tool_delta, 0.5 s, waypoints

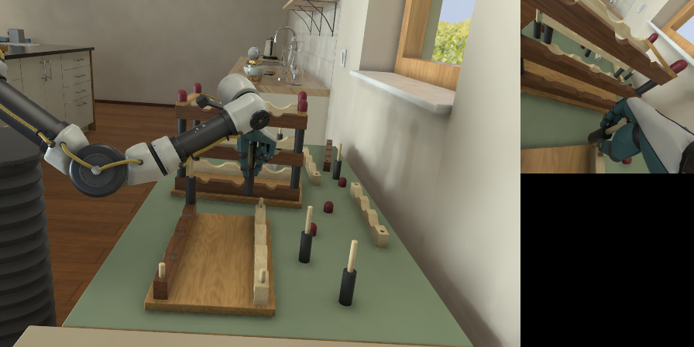R -3 322 969, 0 100 0, 46 0 89, 17, tips 15 29 124, 24 61 125, 6 61 125, -10 38 59, -22 41 53. Base. Camera 455, 2 32 95, 100 -7 0

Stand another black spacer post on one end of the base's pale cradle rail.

R457486466500500524485t501513497i499493498m500494498r500500500l500500500 B500500500
